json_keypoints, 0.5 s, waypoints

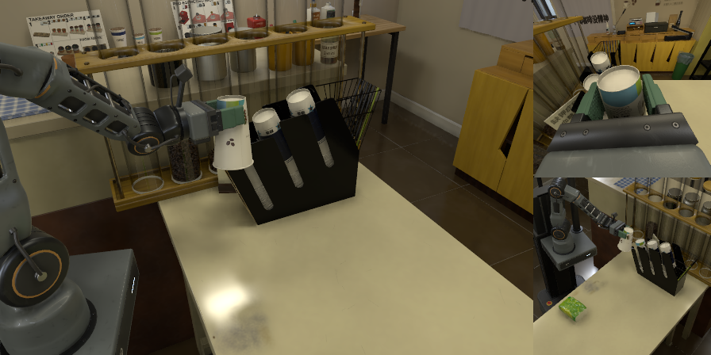R 422 280 1212, 94 35 -2, 35 -93 11, 58. Base. Camera 394 -539 1567, 10 84 -54, 99 -14 -3
{"arm": {"points": [309.6, 238.0, 1214.9, 408.0, 316.7, 1207.8, 435.7, 243.9, 1216.8]}, "base": [0.0, 0.0, 0.000]}

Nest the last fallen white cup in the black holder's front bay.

{"arm": {"points": [273.7, 317.7, 1186.0, 371.2, 387.9, 1224.0, 393.0, 313.9, 1226.3]}}
